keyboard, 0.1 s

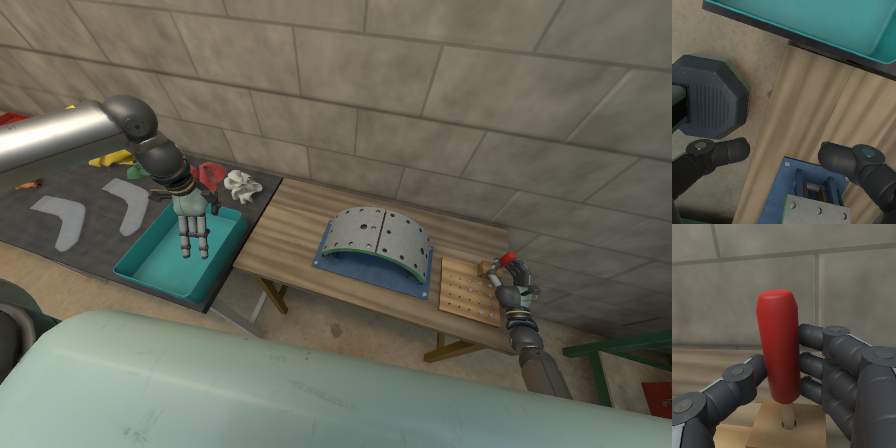R 547 731 337, 12 -1 99, 99 -1 -12, 18, tips 0 -19 144, 23 17 146, 0 17 146, -23 17 146. L -341 556 375, 1 100 0, 7 0 100, 45, tips 0 33 129, 23 -103 129, 0 -31 131, -23 -102 130. Base. Head 10 56. Camera 1650, 0 83 56, 100 0 0

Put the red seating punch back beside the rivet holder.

R> f3 x15 L> x1
